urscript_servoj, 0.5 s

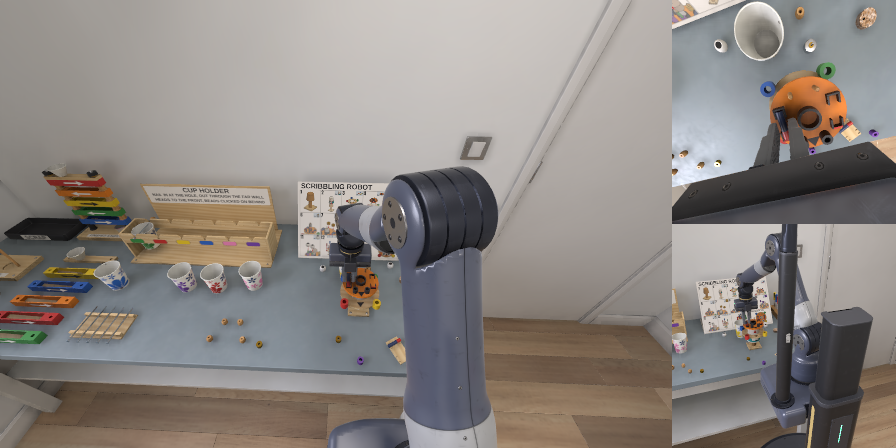R joints -18 37 86 0 56 17, 501 140 921, 1 0 -100, 1 -100 0, 15. Torso joints 493. Base. Camera 26 158 1528, 76 3 -65, 5 -100 0
servoj([-0.3083, 0.6534, 1.5039, -0.0037, 0.9783, 0.2978])
rq_move(221)
set_torso([0.493])
set_base([0.000, 0.000, 0.0000])

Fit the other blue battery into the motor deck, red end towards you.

servoj([-0.2651, 0.5224, 1.5731, -0.0015, 1.0388, -0.1441])
rq_move(209)
set_base([0.000, 0.000, 0.0001])
